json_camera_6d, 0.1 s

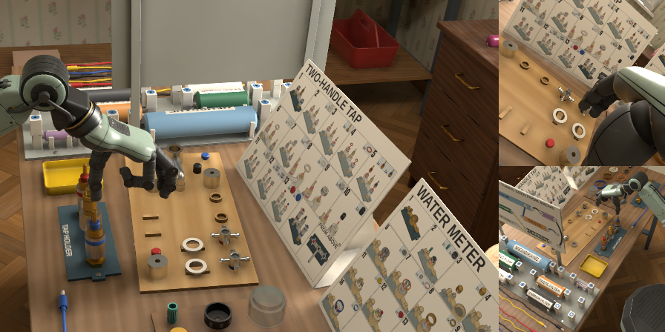R -213 42 1292, -5 83 55, 97 -9 23, 99, tips 20 -2 149, 30 115 150, 8 117 150, -13 48 80. Base. Camera 929, 9 -83 -55
{"arm": {"position": [-0.213, 0.042, 1.292], "rotation": [-0.239, -0.544, 0.804, 0.969, -0.089, 0.228], "gripper": 0.099, "thumb": [0.020, -0.002, 0.149], "index": [0.030, 0.115, 0.150], "middle": [0.008, 0.117, 0.150], "ring": [-0.013, 0.048, 0.080]}, "base": [0.000, 0.000, 0.000]}

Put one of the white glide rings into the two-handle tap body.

{"arm": {"position": [-0.194, 0.047, 1.303], "rotation": [-0.381, -0.529, 0.758, 0.923, -0.171, 0.344], "gripper": 0.089, "thumb": [0.020, 0.002, 0.149], "index": [0.030, 0.110, 0.150], "middle": [0.008, 0.111, 0.150], "ring": [-0.013, 0.048, 0.081]}, "base": [0.000, 0.000, 0.000]}
